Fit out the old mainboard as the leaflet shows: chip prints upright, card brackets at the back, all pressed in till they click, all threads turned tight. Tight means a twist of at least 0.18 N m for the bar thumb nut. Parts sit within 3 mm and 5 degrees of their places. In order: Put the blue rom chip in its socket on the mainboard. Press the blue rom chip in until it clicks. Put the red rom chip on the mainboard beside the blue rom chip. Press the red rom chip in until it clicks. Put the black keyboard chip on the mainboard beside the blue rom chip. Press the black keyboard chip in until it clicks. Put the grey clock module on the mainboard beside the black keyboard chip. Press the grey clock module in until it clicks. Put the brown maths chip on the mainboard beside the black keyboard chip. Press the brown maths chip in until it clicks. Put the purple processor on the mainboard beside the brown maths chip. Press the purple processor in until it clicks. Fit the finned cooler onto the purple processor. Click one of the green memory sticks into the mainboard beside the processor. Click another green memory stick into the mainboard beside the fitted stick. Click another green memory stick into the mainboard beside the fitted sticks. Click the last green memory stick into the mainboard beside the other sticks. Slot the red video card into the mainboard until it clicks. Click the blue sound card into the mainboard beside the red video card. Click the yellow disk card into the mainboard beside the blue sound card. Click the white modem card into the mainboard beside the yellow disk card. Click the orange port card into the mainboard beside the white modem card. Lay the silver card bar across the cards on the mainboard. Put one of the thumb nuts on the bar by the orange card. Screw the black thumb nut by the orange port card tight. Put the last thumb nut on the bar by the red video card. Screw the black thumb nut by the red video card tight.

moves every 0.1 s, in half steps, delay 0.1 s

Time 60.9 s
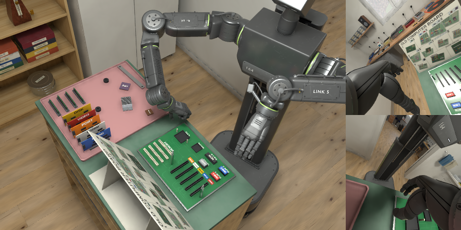C551 R516786481500600500597500525040t513513604i520566605m506566605r492534555l482533551e484712540 L565719405500600501558500581081t513510603i518411604m503410605r489410602l476412586e653667421

B491444534
B490440537
B490438538
B491439538
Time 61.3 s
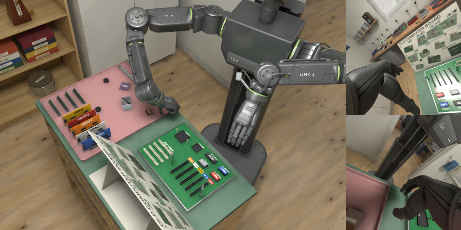C551 R504787488500600500594500534040t513513604i520566605m506566605r492534555l482533551e466712543 L559718417500600500550500587081t513510603i518411604m503410605r489410602l476412586e646667443

B491442536
B491448532
B493456527
B494466521
